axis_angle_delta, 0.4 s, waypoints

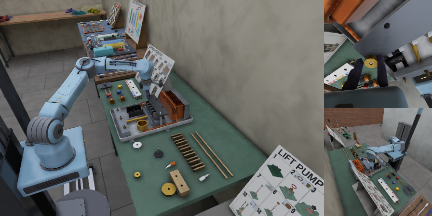R 610 229 101, 1 -1 -100, -40 -91 0, 35. Base. Camera 284 -844 772, 30 77 -57, 92 -38 -3

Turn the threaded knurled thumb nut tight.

position: 1.2 -0.4 0.1; rotation: -0.01 0.01 1.00 47.1
base: 0.0 0.0 0.0
